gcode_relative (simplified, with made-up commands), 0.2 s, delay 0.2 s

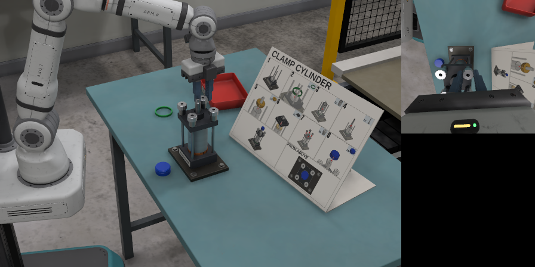R 533 -56 192, 0 -1 -100, 92 39 0, 25. Camera 336 -1386 1027, 12 81 -58, 99 -14 0

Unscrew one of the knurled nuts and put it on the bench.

G91 G1 X0.3 Y0.3 Z0.1 A0.0 B-0.2 C13.1 S15.4
